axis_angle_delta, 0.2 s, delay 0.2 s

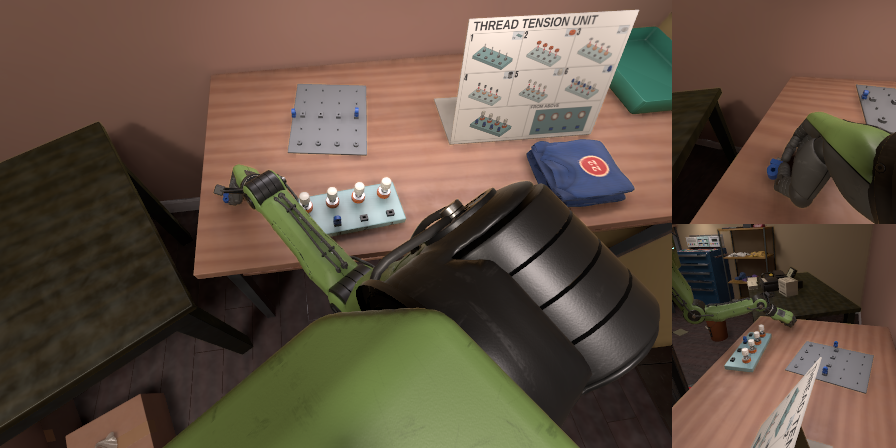R 614 -118 8, 31 46 -83, 83 -56 0, 0, tips 17 36 106, 19 54 108, 6 44 71, -10 40 63. Base. Head -40 62. Camera 99 -42 680, 36 -30 -88, -64 -77 0

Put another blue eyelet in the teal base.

position: 0.0 -0.1 2.2; rotation: -0.65 0.41 0.64 8.6; thumb: 0.1 0.5 -0.2; index: 0.1 -0.5 -0.2; middle: 0.0 0.0 -0.4; ring: 0.0 0.0 -0.4
base: 0.0 0.0 0.0
head: 0.1 0.0
